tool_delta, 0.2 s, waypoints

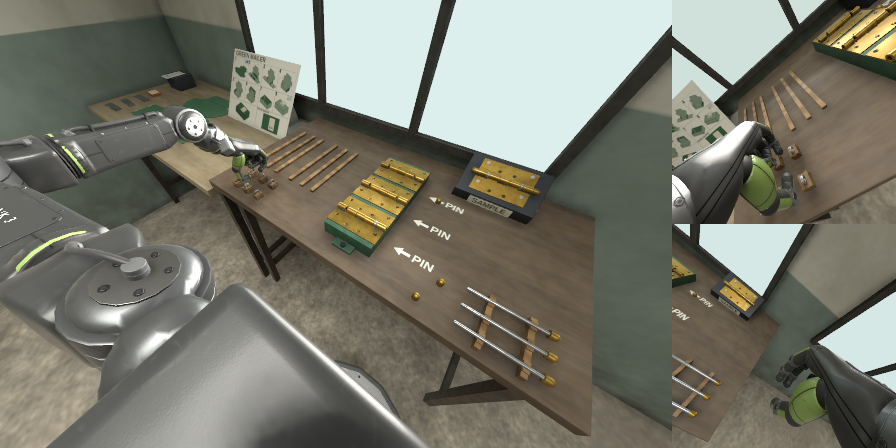R 477 201 32, 0 100 0, 60 0 80, 22, tips 15 28 124, 23 65 125, 6 65 125, -10 40 66, -21 39 59. L -240 419 539, 1 100 1, -60 1 -80, 16, tips 17 -25 107, 17 -69 108, 7 -44 74, -10 -40 66, -22 -39 59. Base. Head 37 50. Camera 1320, 0 77 64, 100 0 0

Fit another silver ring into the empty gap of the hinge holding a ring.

R500500500500500500499t500500500i500500500r500500500l501500500 L456510514500499500501t500500501i500500500m500500499r500500500l500500500 B500500500
